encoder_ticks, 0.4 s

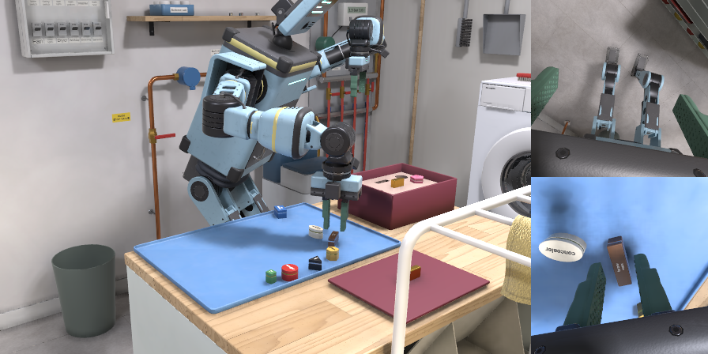R joints 99 76 -78 78 -93 85 -91, 472 -590 52, 0 0 -100, 100 4 0, 29. L joints 139 38 -82 125 -62 97 -90, 343 129 271, 0 0 -100, 0 -100 0, 110. Torso joints 420. Base. Camera 792 -1782 535, -37 88 -29, 92 39 0
3169,2915,1163,2937,990,3017,1017,29,3625,2477,1113,3469,1342,3150,1026,110,420,0,0,2048

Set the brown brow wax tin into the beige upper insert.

3157,2914,1159,2927,990,3001,1009,29,3625,2477,1112,3469,1342,3150,1026,110,420,0,0,2048
